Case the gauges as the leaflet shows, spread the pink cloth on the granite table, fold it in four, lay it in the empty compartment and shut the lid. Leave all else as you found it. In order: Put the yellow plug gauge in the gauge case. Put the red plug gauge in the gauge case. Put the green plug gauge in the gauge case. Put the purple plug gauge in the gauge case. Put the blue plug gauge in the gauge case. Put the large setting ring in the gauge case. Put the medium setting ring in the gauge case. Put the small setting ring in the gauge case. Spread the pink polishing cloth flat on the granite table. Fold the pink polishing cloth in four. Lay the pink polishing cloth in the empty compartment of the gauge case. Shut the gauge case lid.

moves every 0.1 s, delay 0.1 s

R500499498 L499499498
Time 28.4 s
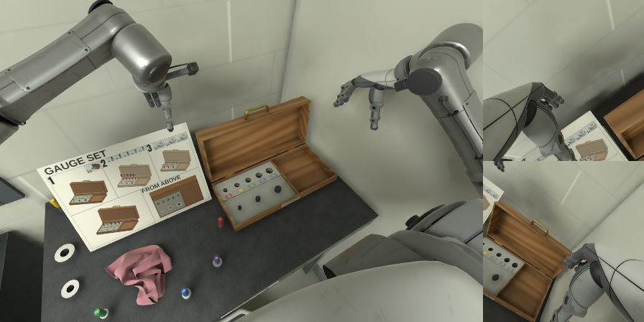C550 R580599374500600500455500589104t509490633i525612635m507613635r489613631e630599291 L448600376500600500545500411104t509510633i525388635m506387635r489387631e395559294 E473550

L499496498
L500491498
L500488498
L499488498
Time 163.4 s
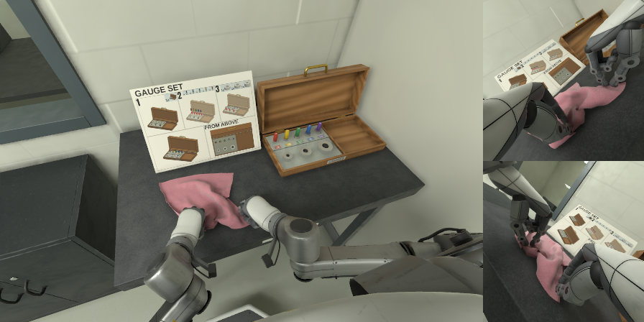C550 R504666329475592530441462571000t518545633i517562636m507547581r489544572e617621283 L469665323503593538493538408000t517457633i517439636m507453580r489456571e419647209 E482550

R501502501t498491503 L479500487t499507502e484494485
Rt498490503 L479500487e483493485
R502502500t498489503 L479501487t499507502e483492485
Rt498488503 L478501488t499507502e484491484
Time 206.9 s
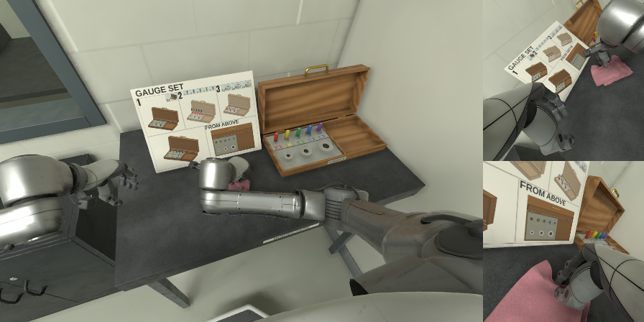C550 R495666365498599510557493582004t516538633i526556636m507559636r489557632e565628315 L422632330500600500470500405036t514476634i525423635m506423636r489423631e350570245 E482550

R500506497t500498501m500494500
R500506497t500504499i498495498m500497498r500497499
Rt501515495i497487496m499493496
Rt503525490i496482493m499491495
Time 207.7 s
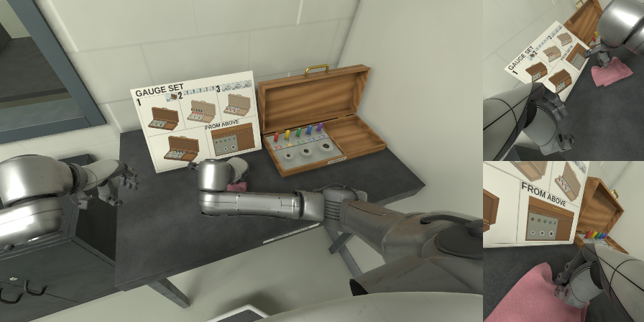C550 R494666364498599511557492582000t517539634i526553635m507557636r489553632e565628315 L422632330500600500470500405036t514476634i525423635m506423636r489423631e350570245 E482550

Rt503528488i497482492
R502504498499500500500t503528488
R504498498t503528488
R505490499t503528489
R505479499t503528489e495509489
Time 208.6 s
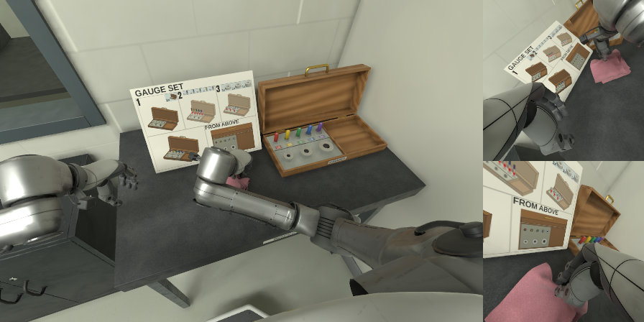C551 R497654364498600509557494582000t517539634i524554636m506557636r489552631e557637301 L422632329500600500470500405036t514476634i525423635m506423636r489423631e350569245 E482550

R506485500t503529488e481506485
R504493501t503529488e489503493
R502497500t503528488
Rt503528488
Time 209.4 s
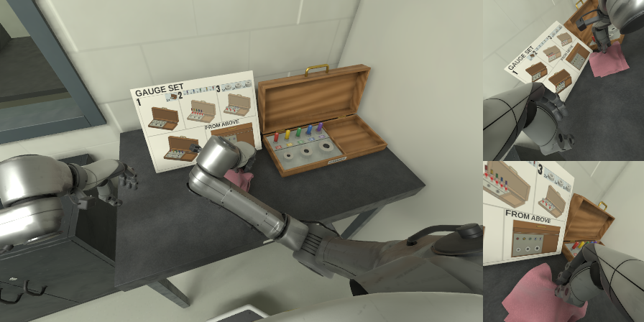C551 R499647364499600510557493582000t517540634i524555636m505557636r489552631e549641294 L422632330500600500470500405036t514476634i525423635m506423636r489423631e351569245 E482550

R513496497500497500500t503528488
R524492494500495500500t503528488
R537487491500492500500t503529488
R547484489500490500500t503529488e536505486
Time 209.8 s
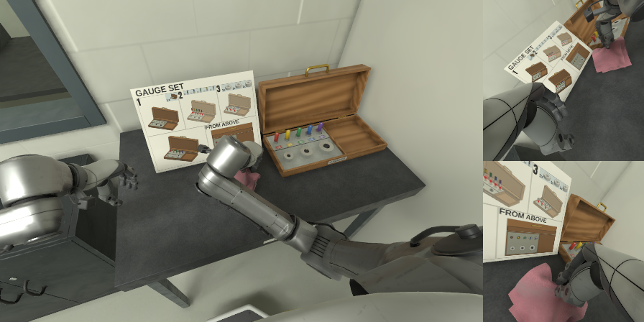C551 R506645362498600510553493585000t517540634i524555636m505557636r489552631e554642292 L423632330500600500470500405036t514476634i525423635m506423636r489423631e351569245 E482550

R551483489500490500500t503528488e535505481 L502499499500499500500
R552484489500490500500t503528488e539501483
R552486491500489500500t503529487e546497486 L500500500500500500500
R553488494500489500500t503529487e549494486
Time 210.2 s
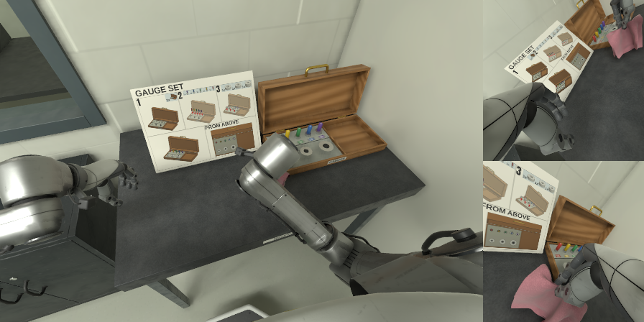C551 R528638358496599509538493592000t517540634i524555636m505557636r489552631e570643285 L422632330501600500470500404036t514476634i525423635m506423636r489423631e350570245 E482550

R554489498500489500500t503528487e550490484 L501499499
R554491500500489500500t503528488e550487481
R554495502500489499500t503528488e549484478 L501499499
R554497505500490499500t503528488e547482476
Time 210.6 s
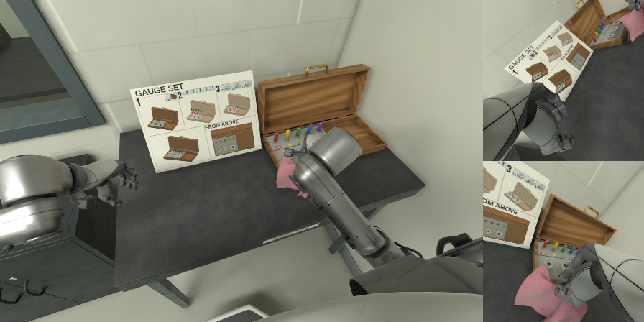C551 R551634357494600508522493597000t517540634i524555636m505557636r489552631e592639277 L422632330500600500470500405036t514476634i525423635m506423636r489423631e350569245 E482550

R553499508500490500500t503528488e544481476
R553500509501490500500t503528488
R554501509501490500500t503528488
R554501510501489500500t503528488
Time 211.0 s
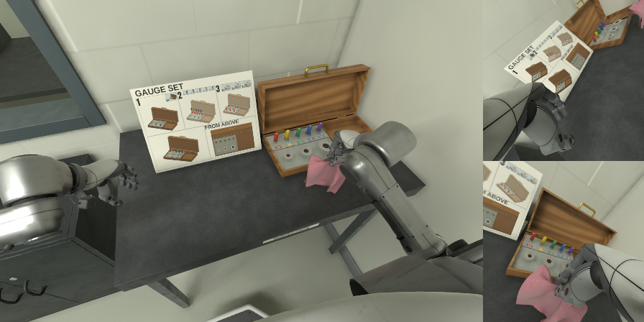C551 R574634361494600507505493600000t517540634i524555636m505556636r489552631e612631266 L422632330500600500470500405036t514476634i525423635m506423636r489423631e350570245 E482550

R553501510501490500500t503528488
R553501510500490500500t503528488
R554502509500490500500t503528488
R554502510501490500500t503528488
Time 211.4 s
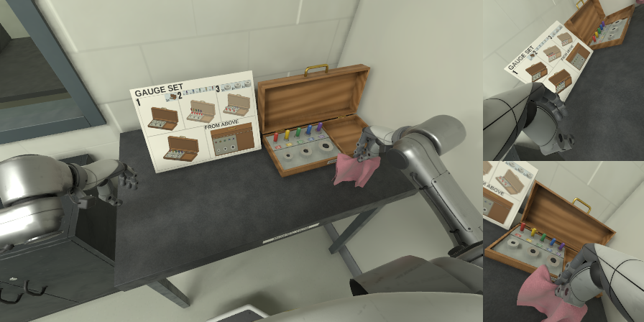C551 R597635365492600505489494599000t517540634i524554636m505556636r489552631e626619259 L422632330500600500470500405036t514476634i525423635m506423636r489423631e350570245 E482550

R553502511501490500500t503528488e517478501
R550504513501490500500t503528488e513481508
R541509518500492500500t503528488
R531513523500495499500t503528488
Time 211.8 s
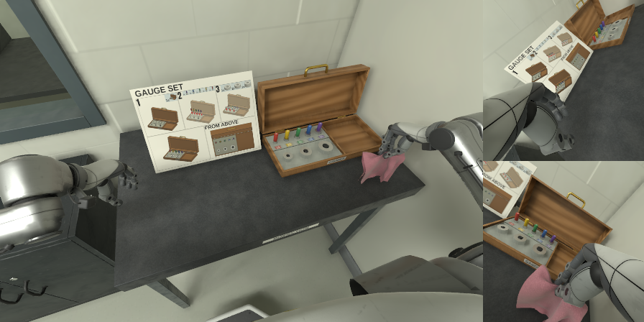C551 R620637371491599505473493596000t517540634i524554636m505556636r489552631e634609259 L422632330500600500470500405036t514476634i525423635m506423636r489423631e350570245 E482550

R518518528t503528488
R507520531t503528488
R499519532t503528488
R495517532501500499500t503528488
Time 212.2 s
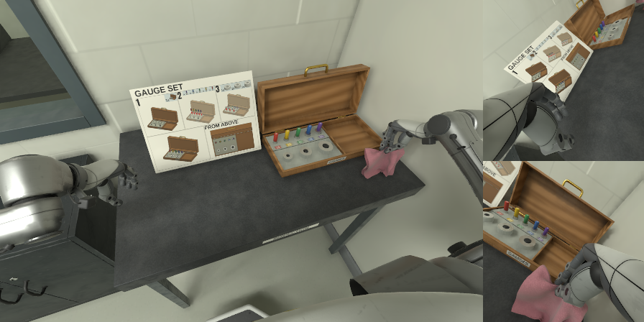C551 R627645384491600504470494595000t517540634i524555636m505556636r489552631e634607270 L422632330500600500470500405036t514476634i525423635m506423636r489423631e350570245 E482550

R491515532t503528488
R488513531t503528488
R487510530t503528488
R487508529t503528488
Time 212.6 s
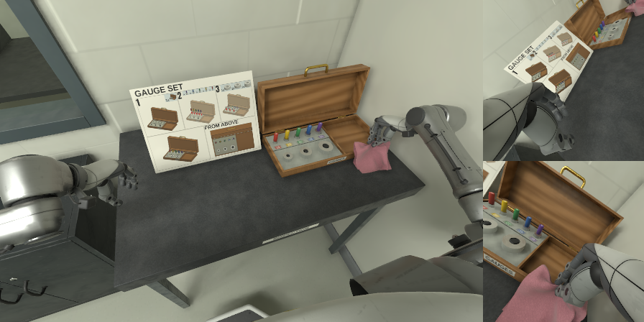C551 R624652398491599504470493595000t517540634i524555636m505556636r489552631e628608285 L422632330500600500470500405036t514476634i525423635m506423636r489423631e350570245 E482550

R488506528t503528488
R488505528t503528488
R488504528t503528488
R488504527t503528488
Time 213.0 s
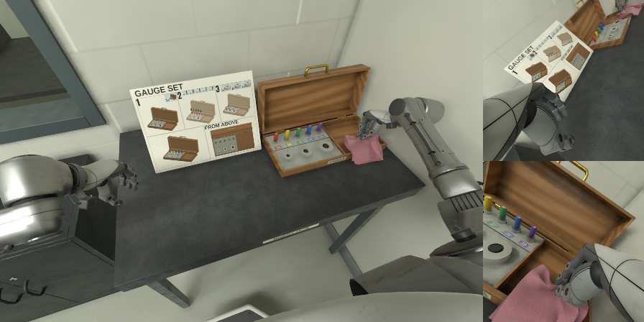C551 R620655411491599504470493595000t517540634i524554636m505556636r489552631e621608298 L422632330500600500470500405036t514476634i525423635m506423636r489423631e350570245 E482550

R489506526t503528488
R490508524t503528488
R491511519t503528488
R492513514t503528488
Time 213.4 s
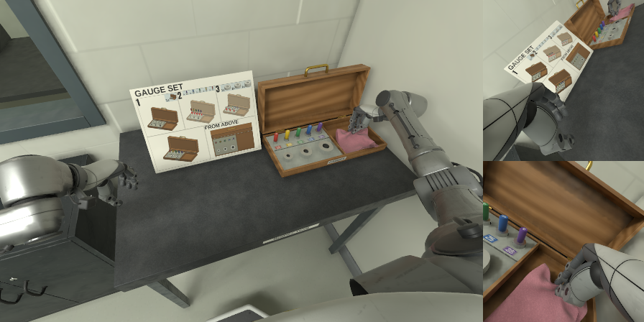C551 R616659423491599504470493595000t517540634i524554636m505555636r489552631e613605311 L422632329500600500470500405036t514476634i525423635m506423636r489423631e350570244 E482550

R494513511t503528488
R496511508500500500500t503527489i496482492
R497508505t501517493i499491496m501498497r500506501
R497507502t499500498i500507499m501510499r500516501
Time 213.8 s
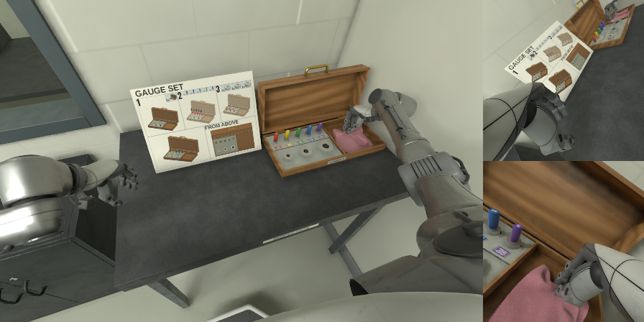C550 R615663428491599504470493595000t517540634i526554636m505555636r489552631e606603320 L422632330500600500470500405036t514476634i525423635m506423636r489423631e350570245 E482550

R498507502t498490500i499515500m501517500r500520500
Rt498488501i499518500m500517501
Rt498487501i499515500m500510500r500508499
Rt498489501i499507500m500503500r500503500
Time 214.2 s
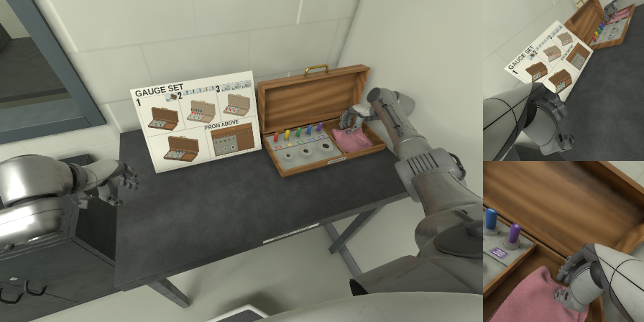C551 R614664429491600504470493595021t516534633i525569635m506572635r489572631e605602321 L422632330500600500470500405036t514476634i525423635m506423636r489423631e350570245 E482550

Rt498490501i500501500
hold
R499505498t499492502
R499505500
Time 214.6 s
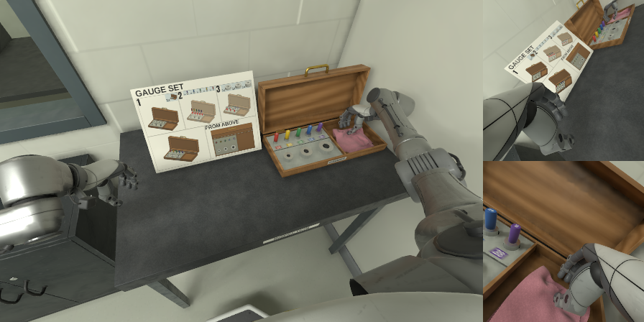C551 R614664429491600504470493595028t515529633i525573635m506573635r489573631e605602321 L422632330500600500470500405036t514476634i525423635m506423636r489423631e350570245 E482550

R499505500
R499506500499500500500t499495502
R499506500
R499506500499499499500t499497501
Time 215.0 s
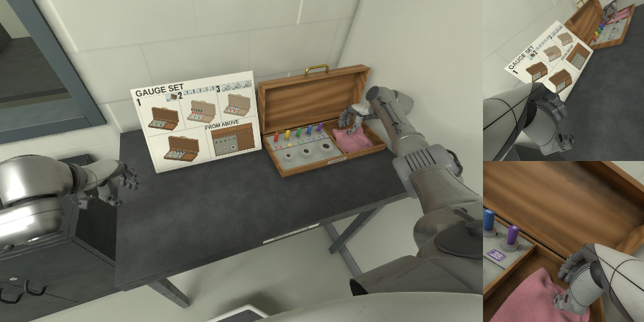C550 R614663430491600503471494595031t514525634i525572635m506573635r489573631e604601323 L422632330500600500470500405036t514476634i525423635m506423636r489423631e350570245 E482550

R499506501t500498501
R499506501500500500500t500500501
R499506501500500500500
R500503501t500503500
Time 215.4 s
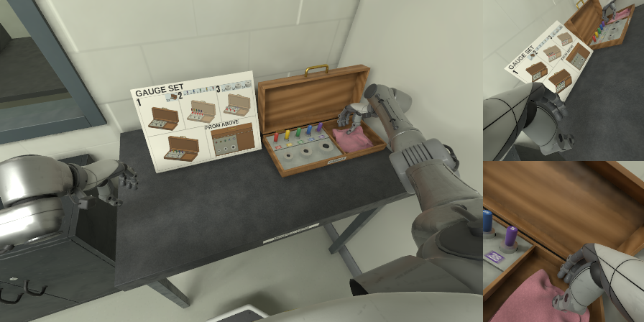C550 R614663431492600502470496595033t514523635i525572635m506571635r489573631e602599326 L422632330500600500470500405036t514476634i525423635m506423636r489423631e350570245 E482550

R500493500t501504499
R499479499i500502500m500505501r500502500
R497461495503500500500t500500499i500504500m500507501r500504500
R495449489506500501500m500504500
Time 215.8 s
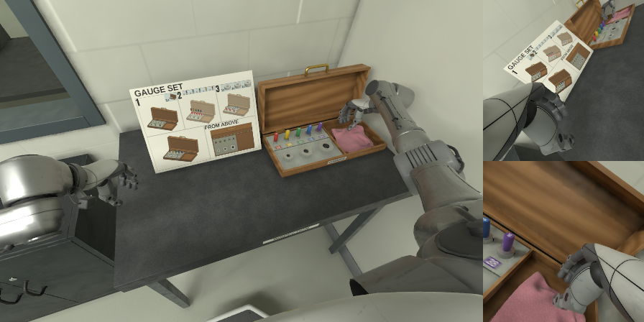C551 R613657431492600502470496595031t515527635i525573635m506574635r489574631e603599323 L422632329500600500470500405036t514476634i525423635m506423636r489423631e350570244 E482550

R491447481509500501500
R487449477512500501500
R486452476513500502500
R487457478512500502500
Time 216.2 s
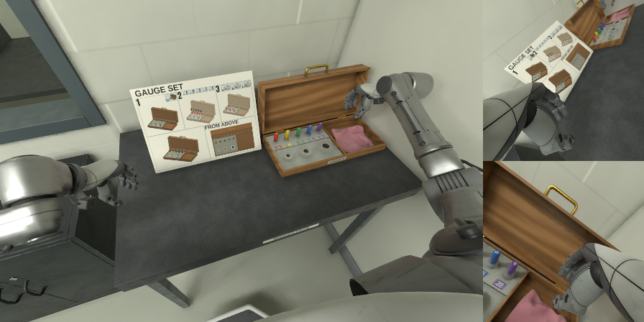C551 R609635425492598517471481594036t514525634i525576635m506577635r489577631e616604309 L422632329500600500470500405036t514476634i525423635m506423636r489423631e350570245 E482550

R489466482509500502500
R492477488506500501500
R496489494
hold
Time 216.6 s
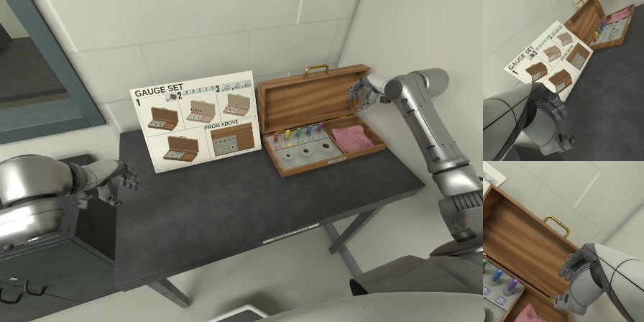C551 R605622419491595530471469591036t514525634i525576635m506577635r489577631e621608298 L422632330500600500470500405036t514476634i525423635m506423636r489423631e350570245 E482550

R499500498500500501500
hold
R498496499
R494488502
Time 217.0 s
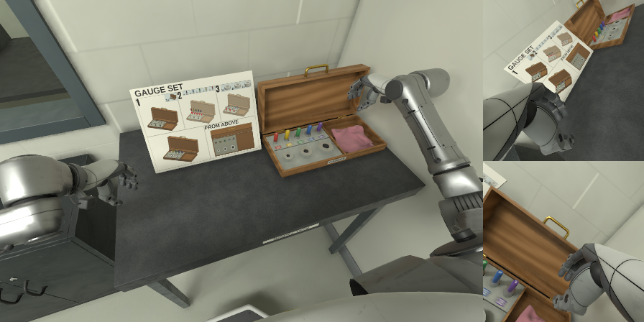C551 R605622419490595529472469591036t514525634i525576635m506577635r489577631e621608298 L422632330500600500470500405036t514476634i525423635m506423636r489423631e350570244 E482550

R487479506e493496515
R477472514501500500500
R469470521502500500500
R465472526503500501500
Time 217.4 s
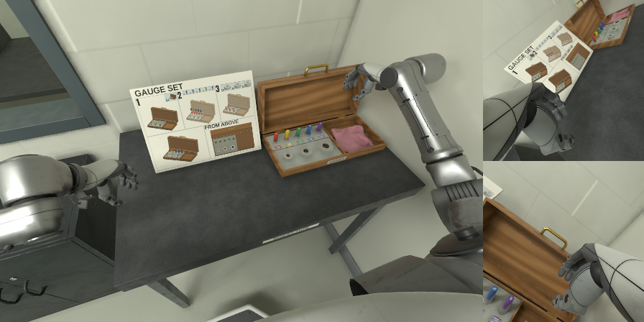C551 R597613424490595530472468590036t514525634i525576635m506577635r489577631e618606303 L422632330500600500470500405036t514476634i525423635m506423636r489423631e350570245 E482550

R463476528504500501500
R463477529505500501500
R464478528505500501500
R467483526504500502500
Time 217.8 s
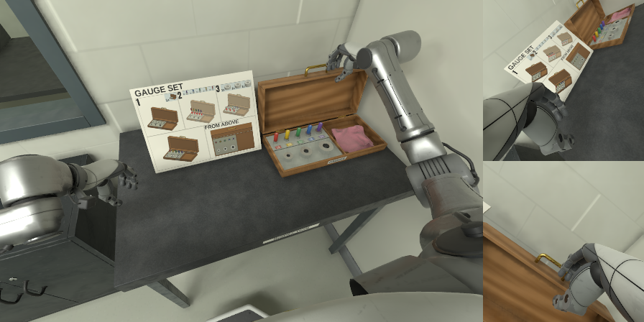C551 R582603437489593535472463589036t514525634i525576635m506577635r489577631e609602317 L422632329500600500470500405036t514476634i525423635m506423636r489423631e350569244 E482550

R472491523503500501500
R481503517
R490512512502500500500
R495516508
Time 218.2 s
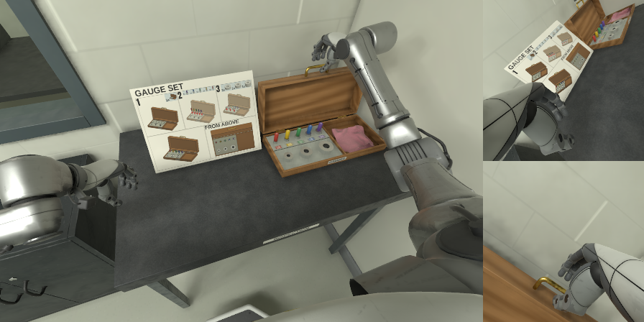C551 R572601447488592538472460588036t514525634i525576635m506577635r489577631e599599326 L422632329500600500470500405036t514476634i525423635m506423636r489423631e350569244 E482550

R498514505
R500507502
hold
hold
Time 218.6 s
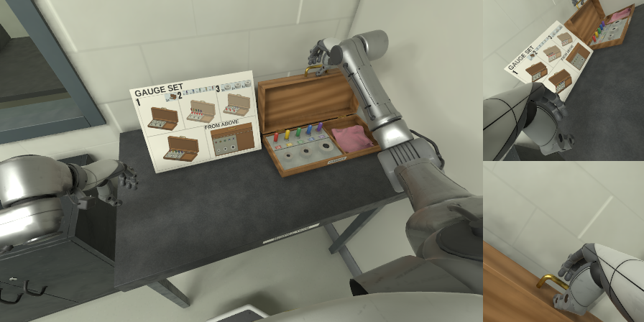C551 R571606449487591539472459587034t515526634i525576635m506577635r489577631e596601327 L422632329500600500470500405036t514476634i525423635m506423636r489423631e350569244 E482550

Rt500502500i500498500m500498500r500497500
Rt501505500i500495500m500495500r500495500
R500501499r500495500
Rt501503500i500495500m500495500r500495500
Rt500503500i500495500m500495500r500495500
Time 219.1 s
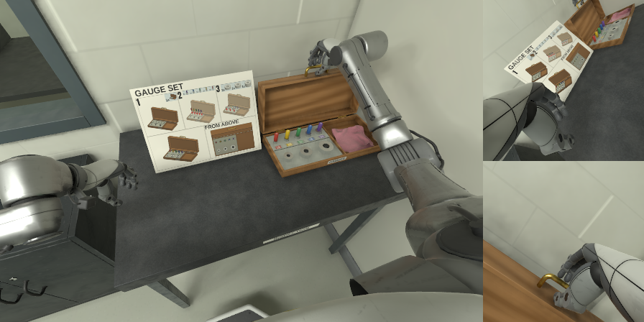C551 R571606449488591538472460587026t515531634i525572635m506573635r489573631e596601327 L422632329500600500470500405036t514476634i525423635m506423636r489423631e350569244 E482550

Ri500495500m500495500r500495500
Rt500503500i500495500m500495500r500495500
Rt500503500i500495500m500495500r500495500
Rt501503500i500495500m500495500r500495500
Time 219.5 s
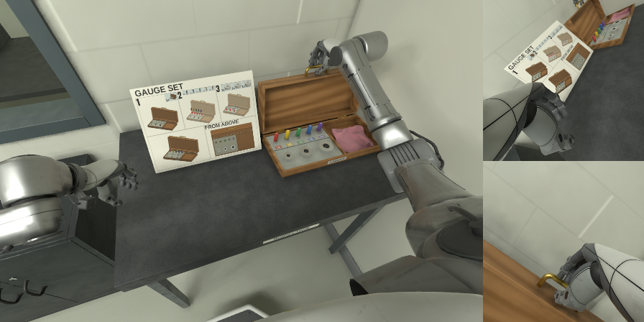C551 R571606449487591539472459587018t516533634i525566635m506567635r489567631e596601327 L422632329500600500470500405036t514476634i525423635m506423636r489423631e350569244 E482550

Rt501504500i500495500m500495500r500495500
Ri500495500m500495500r500495500
Rt501504500i500495500m500495500r500495500
Ri500494500m500495500r500494500
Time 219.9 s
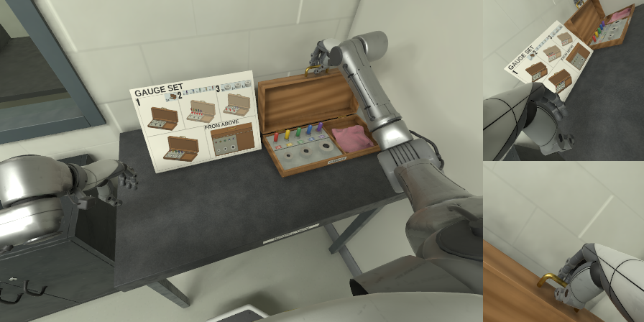C551 R571606449487591539472459587007t516538634i525560636m506561635r489561632e596601327 L422632329500600500470500405036t514476634i525423635m506423636r489423631e350569244 E482550

Rt501504501m500495500r500499499
Ri500499500r500500499
R500499498t501505500i499500499
Rt500504498i499495498m500499499r500499500
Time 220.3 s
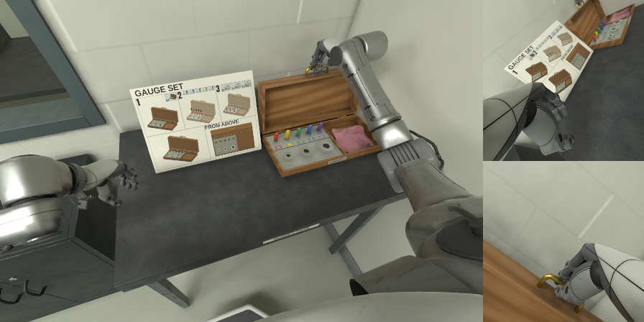C551 R571606449487591539472459587000t517540635i525557636m506555636r489559631e596601327 L422632329500600500470500405036t514476634i525423635m506423636r489423631e350569244 E482550

Rt501509496i498491497m500498498r500498499
Rt501513494i498488496m500496497r500497499
Rt501513495m500497498
Rt501512496i498491497
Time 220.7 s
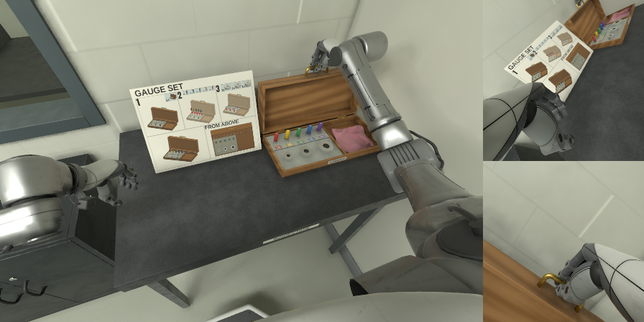C551 R571607449487591539472459587000t517543634i525555635m507553634r489558631e596601327 L422632329500600500470500405036t514476634i525423635m506423636r489423631e350569244 E482550

Rt500512496m500498500
Rt500512496
Rt500512496
Rt500513496
Rt500513495
Rt500513495
R500497498t500513495
Rt500513496
Rt500513496
Rt500513496
R500497497t500513495
Rt500513495
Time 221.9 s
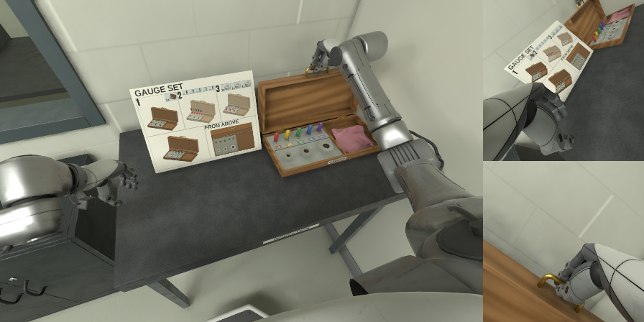C551 R571606449487591539472459587000t517542634i525555636m507553635r489557631e596601326 L422632329500600500470500405036t514476634i525423635m506423636r489423631e350569244 E482550

R502495490501500501500t500513495
R506493480503500501500t500513495
R510492468505500501500t500513495
R513492459506500502500t500513495
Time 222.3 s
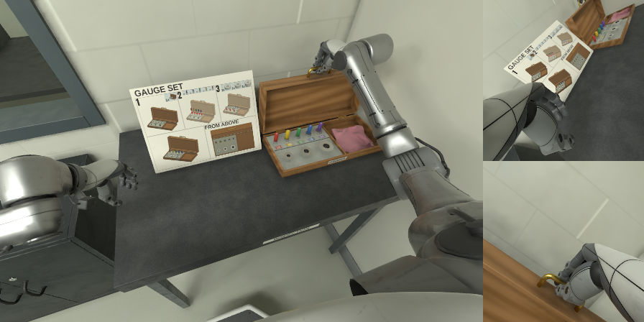C551 R572605443487590542473456586000t517542634i525555636m507553635r489557631e599604323 L422632329500600500470500405036t514476634i525423635m506423636r489423631e350569244 E482550

R514495455506500502500t500513496
R514498455506500502500t500513496
R514501456506499502500t500514495e514522460
R514505456506499502500t500514495i498493497e511522457
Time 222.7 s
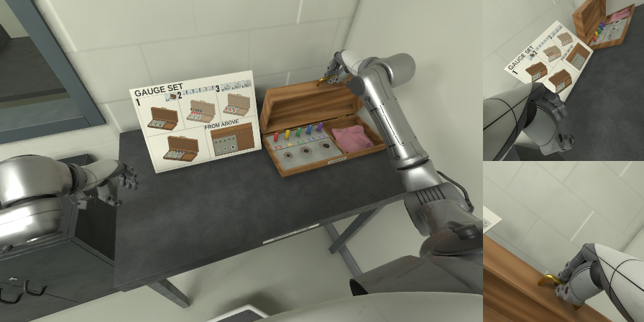C551 R578605425484585550475447581000t517541634i525554636m507552634r489557631e608614306 L422632329500600500470500405036t514476634i525423635m506423636r489423631e350569244 E482550

R513509456506500502500t500515495e510521455
R513512457506500502500t500515495
R513515458506499502500t500515495i499494498
R513519459506499502500t500515495
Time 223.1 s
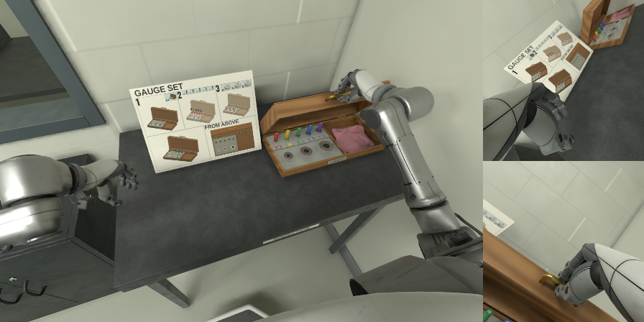C551 R584610408482579558476439576000t517541634i524554635m507552635r489557631e612624285 L422632329500600500470500405036t514476634i525423635m506423636r489423631e350569244 E482550

R512523461506500502500t500515495
R511526463506500502500t500515494m499498498
R510529466506500502500t500515494
R509532469506500502500t500515495
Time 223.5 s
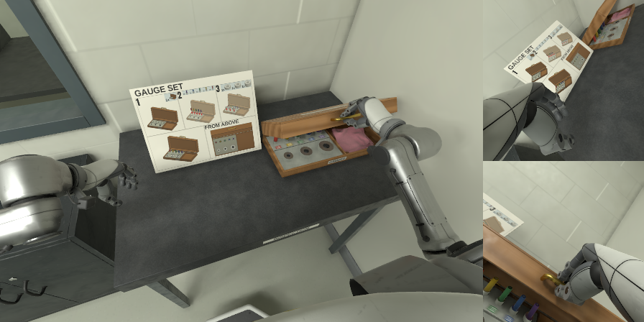C551 R588622393479573565478431569000t517540634i525555636m506554635r489558631e613630262 L422632329500600500470500405036t514476634i525423635m506423636r489423631e350569244 E482550

R509535471506500502500t500515495
R508537473506499502500t500515495
R507535478505500502500t500515495
R505531483504500502500t500515495m500496498
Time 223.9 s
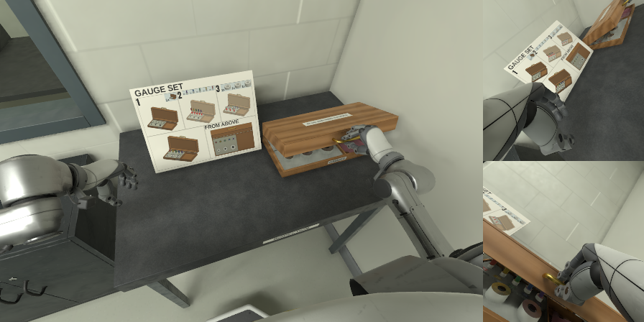C551 R592638383477566572480424562000t517540635i525556636m506555635r489559631e614630245 L422632329500600500470500405036t514476634i525423635m506423636r489423631e350569244 E482550

R504525487504500501500t500515495
R503519490503500501500t500515495
R502516491t500515495
R502515492501500500500t500515495
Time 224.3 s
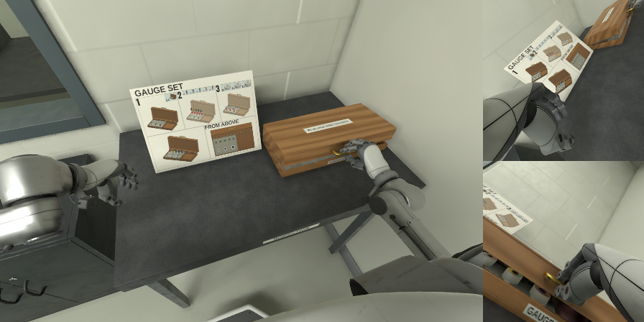C551 R593648380476561576482421558000t517540635i525556636m506555635r489559631e619626241 L422632329500600500470500405036t514476634i525423635m506423636r489423631e350569244 E482550

R502514493502500500500t500515495
R502513493501500501500t500515495
R501509494500500501500t500515495
R501503495500500500500t500515495m500495497
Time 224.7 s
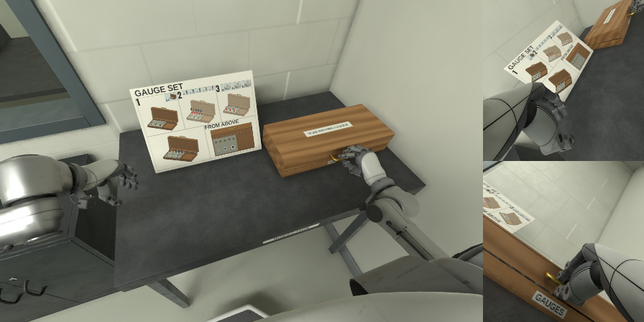C551 R593654379475559577483419556000t517540635i525556636m506555635r489559631e621624242 L422632329500600500470500405036t514476634i525423635m506423636r489423631e350569244 E482550

Rt500515495
Rt500515495r500497499
R501502496t499514495i498492497
Rt500506498i499497499m500498499r500499500
Rt500499500i500499500m500501500r500501500
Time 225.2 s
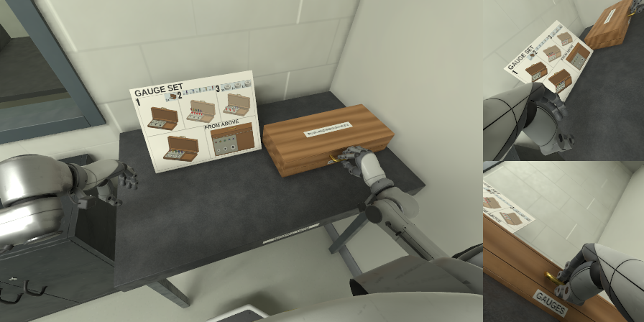C551 R593655379475558578483419555000t517540635i526556636m507555635r488559632e622623243 L422632330500600500470500405036t514476634i525423635m506423636r489423631e350569244 E482550

Ri499500500
Rt500498500i500500499
Rm500500499r500500499
Rt500498500i500501499m500501499r500501499
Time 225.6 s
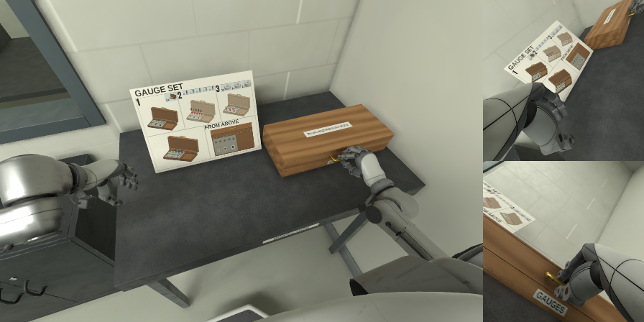C551 R593655379475558578483419555004t517538635i526559637m507558636r488561632e622623243 L422632330500600500470500405036t514476634i525423635m506423636r489423631e350570245 E482550

Rt499495500i500508500m500506499r500505499
Rt499493500i499512497m499511499r500509500
Rt499491500i499515497m499515499r500510500
Rt499491500r500510500
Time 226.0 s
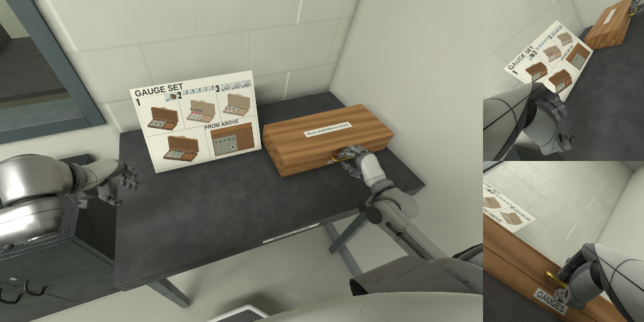C551 R593655379475558577483419556017t516533635i525566635m507566635r488568631e622623243 L422632330500600500470500405036t514476634i525423635m506423636r489423631e350570245 E482550

Rt499494500i500505501m500505501r500505500
Rt500498500
Rt500501500
hold
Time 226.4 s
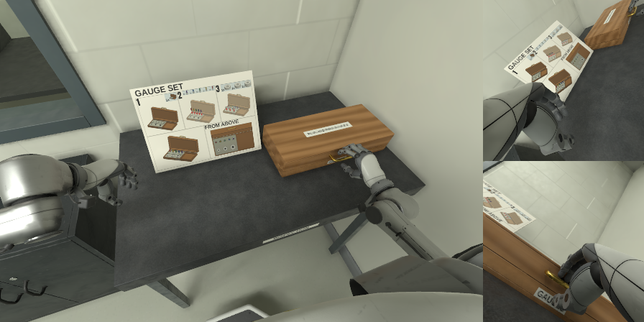C551 R593655379475559577483419556031t515527635i525574636m506574636r488574631e622623243 L422632330500600500470500405036t514476634i525423635m506423636r489423631e350570245 E482550

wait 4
R501495494
R503490488
R504480481498499499500t500497500i500503500m500503500r500503500
R502469477495498498500t499493500i500507500m500507500r500507500
